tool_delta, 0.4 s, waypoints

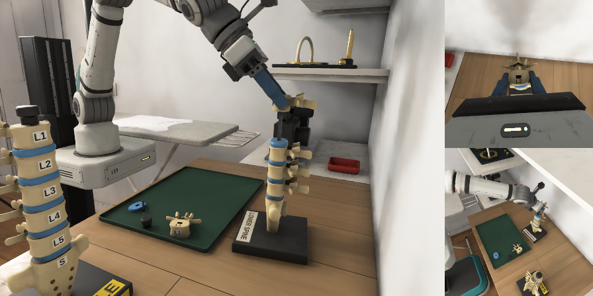R 107 57 517, 64 75 -16, -24 0 -97, 43. Camera 1163, 0 28 96, 100 -1 0

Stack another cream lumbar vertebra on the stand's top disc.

R489500512501501500497
